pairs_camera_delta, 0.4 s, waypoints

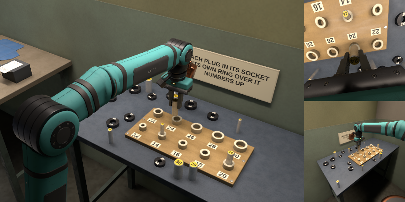R 92 12 1242, 0 82 58, -85 -30 43, 25. Camera 830, 0 -82 -58

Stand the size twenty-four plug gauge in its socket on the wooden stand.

position x=+11 y=+10 z=+20 rotation rx=+0.0 ry=-0.1 rz=-0.1 grip=-5
